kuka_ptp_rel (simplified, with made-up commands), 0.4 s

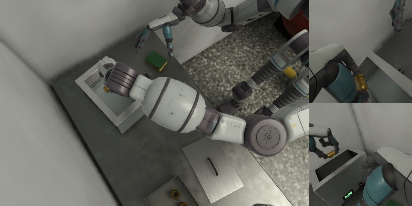R joints 18 22 29 140 36 -81 63, 570 -385 209, 54 54 -65, 70 -71 0, 119, tips 21 -14 152, 30 130 154, 6 130 155. L joints 105 -7 -72 54 86 -63 -43, 806 -354 240, 23 -2 -97, 9 100 0, 20, tips 21 -29 153, 23 -84 155, 9 -55 79. Torso joints 472. Camera 880 63 1129, -18 -27 -95, -83 56 0

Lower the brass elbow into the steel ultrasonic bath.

R: PTP_REL {A1 -0.13, A2 -0.05, A3 0.05, A4 -0.09, A5 0.03, A6 0.12, A7 -0.10}
L: PTP_REL {A1 0.50, A2 1.23, A3 -8.92, A4 -0.57, A5 6.80, A6 6.79, A7 -1.75}
L: GRIP(5.1)
